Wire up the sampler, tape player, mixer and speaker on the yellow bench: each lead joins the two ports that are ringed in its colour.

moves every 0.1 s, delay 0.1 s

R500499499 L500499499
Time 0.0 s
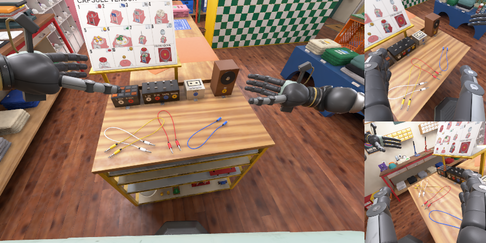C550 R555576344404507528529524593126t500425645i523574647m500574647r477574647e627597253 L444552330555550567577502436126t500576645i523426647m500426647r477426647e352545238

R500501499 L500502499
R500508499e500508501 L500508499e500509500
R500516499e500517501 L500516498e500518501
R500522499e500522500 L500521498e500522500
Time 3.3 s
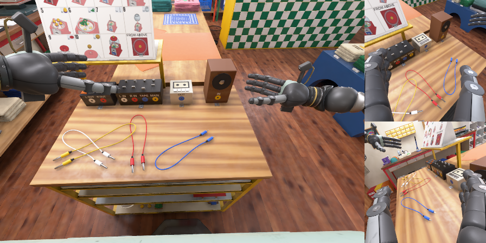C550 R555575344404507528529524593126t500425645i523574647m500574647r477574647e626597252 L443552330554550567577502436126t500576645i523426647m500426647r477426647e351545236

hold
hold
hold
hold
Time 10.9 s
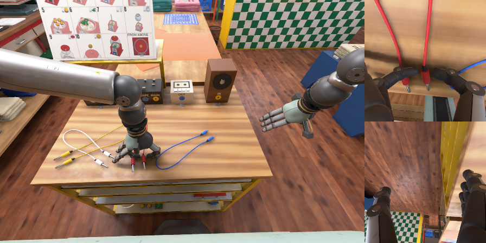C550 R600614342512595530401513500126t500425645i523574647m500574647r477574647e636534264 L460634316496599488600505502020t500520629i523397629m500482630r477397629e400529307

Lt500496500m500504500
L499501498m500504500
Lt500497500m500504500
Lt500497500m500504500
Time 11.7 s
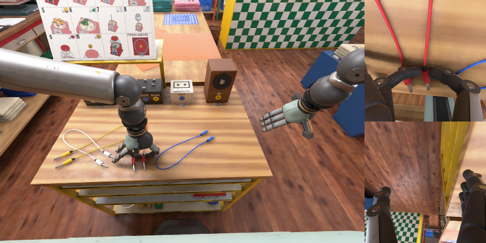C550 R600614342512595530401513500126t500425645i523574647m500574647r477574647e636534264 L460634315495599488600505502010t500515629i523397629m500487630r477397629e400528307

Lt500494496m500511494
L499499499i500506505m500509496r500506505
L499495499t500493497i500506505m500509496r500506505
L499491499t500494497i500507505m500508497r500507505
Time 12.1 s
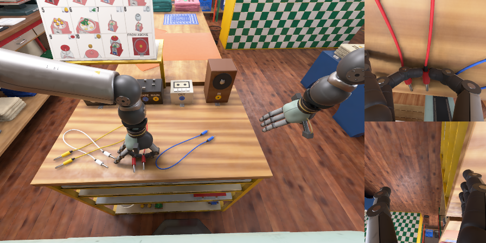C550 R600614342512595530401513500126t500425645i523574647m500574647r477574647e636534264 L459633315496599488600505502008t500514628i523404635m500489629r477404635e399528306

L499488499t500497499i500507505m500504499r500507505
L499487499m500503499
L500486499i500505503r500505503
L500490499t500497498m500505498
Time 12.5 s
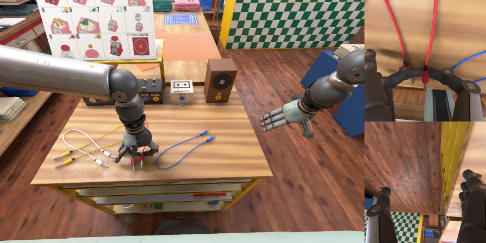C550 R600614342512595530401513500126t500425645i523574647m500574647r477574647e636534264 L460628315496599488600504502008t500514628i523411640m500488630r477411640e398525305

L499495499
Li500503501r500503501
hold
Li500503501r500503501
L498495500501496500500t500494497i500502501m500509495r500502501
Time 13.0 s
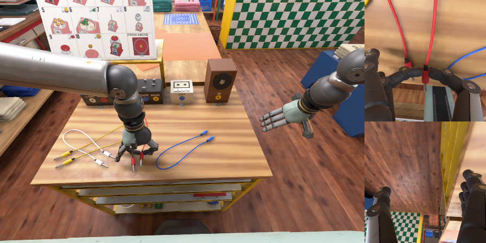C550 R600614342512595530401513500126t500425645i523574647m500574647r477574647e636534264 L460627315496599488600504502008t500514628i523416642m500489630r477416642e398524305

L496489501503489500500t500491495i500502501m500513492r500502501
L491483504507481499500i500503502m500514492r500503502
L485480508510474498500t500491495i500504502r500504502e476489480
L480480511512470497500t500491495e476481475
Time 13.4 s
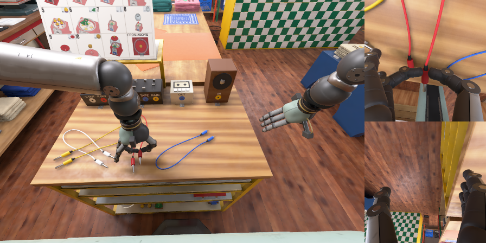C550 R600614342512595530401513500126t500425645i523574647m500574647r477574647e636534264 L457621317499600495597502524007t500514628i523418643m500489630r477418643e391521299

L479482512513469496500t500490495i500503501m500516491r500503501e475486474
L478483513512468496500t500488493m500518488e476497477
L477485514511467496500t500486491m500521485e477501479
L477487516510468495500t500485490m500524483e481502481
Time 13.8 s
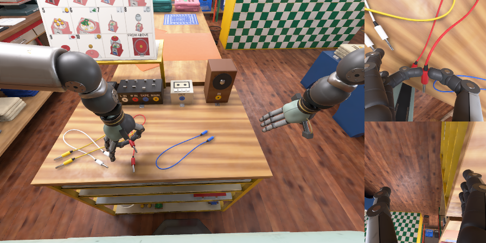C550 R600614342512595530401513500126t500425645i523574647m500574647r477574647e636534264 L448614324503599514574489566007t500513629i523422645m500489630r477422645e380518288

L476489516509468495500t500483488m500526479e483505484
L475491517508466494500t500482487m500528477e484505485
L475493517507467493500
L475496517505467493500
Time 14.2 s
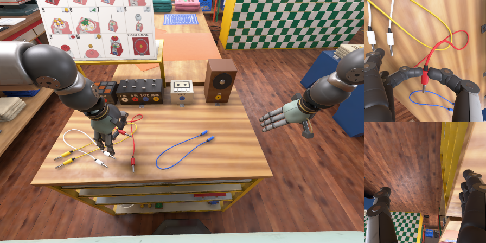C550 R600614342512595530401513500126t500425645i523574647m500574647r477574647e636534264 L437609332501596527532474591006t500513628i523422645m500489630r477422645e373520281

L475498518503467493500t500484488i500501500m500526479r500501500
L475500519501467492500t500487491i500503501m500522484r500503501
L475502519500467491500t500490494i500504502m500517489r500504502e495507497
L475505519499466490500t500492495i500502501m500515491r500502501e497507499
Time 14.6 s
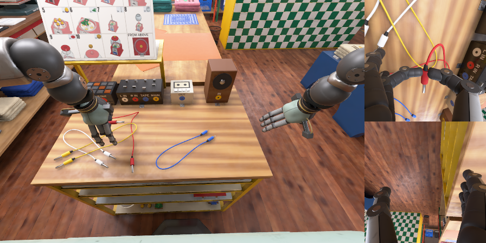C550 R600614342512595530401513500126t500425645i523574647m500574647r477574647e636534264 L426609340497595530480470593006t500513628i523424645m500489630r477424645e369524278

L476507519497467490500t500491495i500499500m500516490r500499500e498507501
L476509521496468489500t500489493m500519487e500508504
L476510522494468489500t500487491m500522484e502508507
L476512522493468488500t500485490i500498499m500524482r500498499e504509510
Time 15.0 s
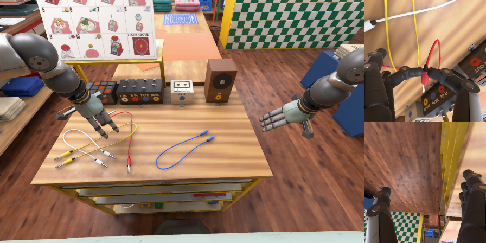C550 R600614342512595530401513500126t500425645i523574647m500574647r477574647e636534264 L415613350499597523433482572006t500513629i523424646m500489630r477424646e369527280

L478514521492468488500t500483488m500526479
L480515522491469488500t500482487m500528476
L482516523490471489500
L485514521491475490500
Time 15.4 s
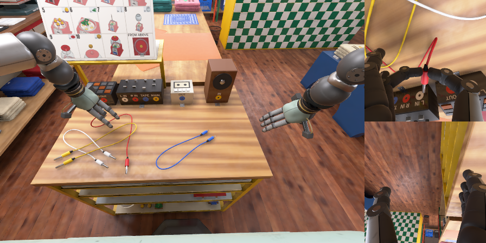C550 R600614342512595530401513500126t500425645i523574647m500574647r477574647e637534264 L406620360508599511405504532006t500513629i523423645m500489630r477423645e373532286

L490511517494481493500
L494508513497487496500t500484489i500501500m500527479r500501500
L498504508499493499500t500487492i500503501m500522484r500503501
L499502504500497500500t500490494i500505502m500518488r500505502
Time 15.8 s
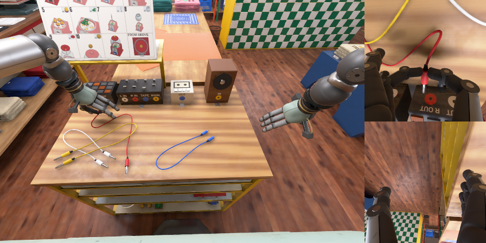C550 R600614341512595530401513500126t500425645i523574647m500574647r477574647e637534264 L402625367515599505401515506006t500513629i523423645m500489630r477423645e377536292

L500500501t500492495i500502501m500515490r500502501
Li500500501r500500501
Li500498499r500498499
L500499499500499500500
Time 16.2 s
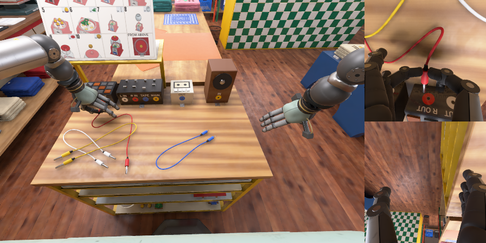C550 R600614342512595530401513500126t500425645i523574647m500574647r477574647e637534264 L402625367515599506401515504007t500513629i523425646m500489630r477425646e378536292

hold
L499499500499500500500
L497500505496498500500i500498500r500498500
L496501510494496499500
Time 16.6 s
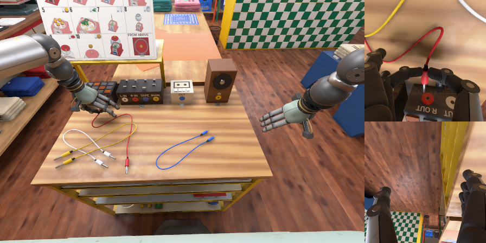C550 R600614342512595530401513500126t500425645i523574647m500574647r477574647e637534264 L401625369515599503401515502007t500513629i523424645m500489630r477424645e380536295

L497501513495496500500
L497501513497497500500
L499499511499499500500
L499499510
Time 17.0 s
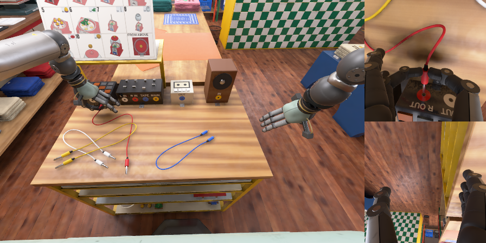C550 R600614341512595530401513500126t500425645i523574647m500574647r477574647e636534263 L400626374516599499401516497007t500513629i523422646m500489630r477422646e389537302

L499499510502502501500
L500499510504504501500
L500499510507506501500
L500498511509507500500t500491495i500500499m500516489r500500499
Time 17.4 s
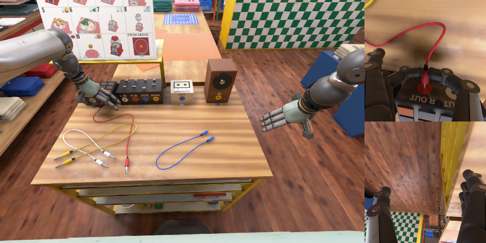C550 R600614341512595530401513500126t500425645i523574647m500574647r477574647e636534264 L399626379514599503401514503007t500514629i523422646m500489630r477422646e391537304

L500498509509507500500t500488493m500519486
L501497511509506501500t500486492m500522484
L501498514505504501500t500485490m500524481
L501497515t500483488m500526478
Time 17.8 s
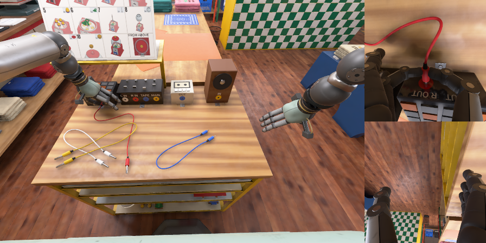C550 R600614342512594530401513500126t500425645i523574647m500574647r477574647e637534265 L399626383514598511402513512007t500513629i523423645m500489630r477423645e388538302

L501497511t500482486m500529475
L501497506t500481486m500528477
hold
hold
